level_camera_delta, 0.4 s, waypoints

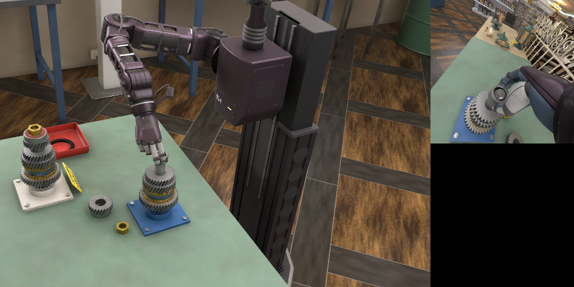R -69 782 1028, 24 97 2, 17 -3 -99, 32, tips 11 17 104, 20 62 105, 5 61 105, -8 36 47, -19 35 43. Base. Camera 992, 6 58 81, 100 -10 0

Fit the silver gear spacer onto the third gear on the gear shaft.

R501507500500500500485t504522494i499488497m500491497r500499500l501499501 B500500500
